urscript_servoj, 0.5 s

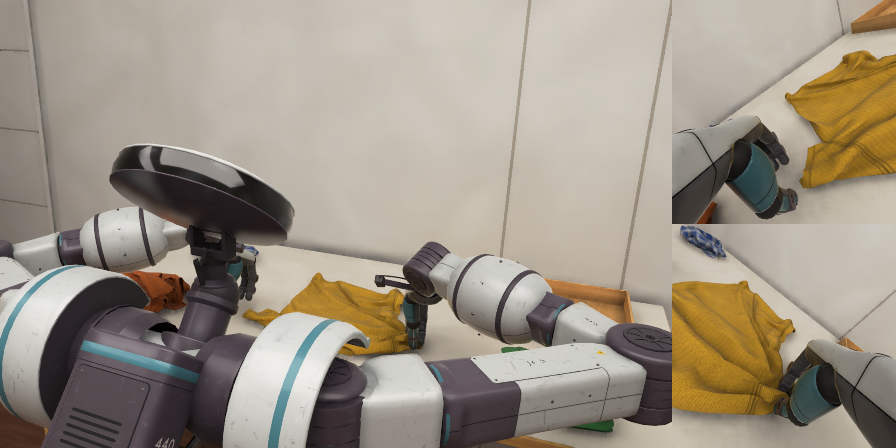R joints 127 55 -87 118 60 -68 55, 753 -151 825, 1 0 -100, 97 25 1, 0, tips 23 47 154, 31 68 154, 6 63 155. L joints 114 68 -69 122 60 -76 54, 726 300 847, 0 0 -100, -100 0 0, 41, tips 22 -27 154, 30 -88 155, 6 -88 154. Torso joints 232. Base. Camera -482 -473 1487, 88 37 -30, 40 -92 3
servoj([2.2107, 0.9524, -1.5162, 2.0651, 1.0439, -1.1904, 0.9587]) # right
rq_move(255) # right
set_thumb([0.023, 0.047, 0.154]) # right
set_index([0.031, 0.068, 0.154]) # right
set_middle([0.006, 0.063, 0.155]) # right
servoj([1.9946, 1.1939, -1.2105, 2.1209, 1.0467, -1.3263, 0.9353]) # left
rq_move(168) # left
set_thumb([0.022, -0.027, 0.154]) # left
set_index([0.030, -0.088, 0.155]) # left
set_middle([0.006, -0.088, 0.154]) # left
set_torso([0.232])
set_base([0.000, 0.000, 0.0000])

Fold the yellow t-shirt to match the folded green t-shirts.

servoj([2.2055, 0.9503, -1.5209, 2.0611, 1.0399, -1.1886, 0.9585]) # right
set_thumb([0.024, 0.070, 0.145]) # right
set_index([0.030, 0.054, 0.149]) # right
set_middle([0.006, 0.056, 0.151]) # right
servoj([1.9957, 1.2040, -1.2259, 2.1107, 1.1251, -1.2191, 0.7541]) # left
set_index([0.030, -0.089, 0.155]) # left
set_middle([0.005, -0.088, 0.154]) # left
set_torso([0.233])
set_base([0.000, 0.000, -0.0002])
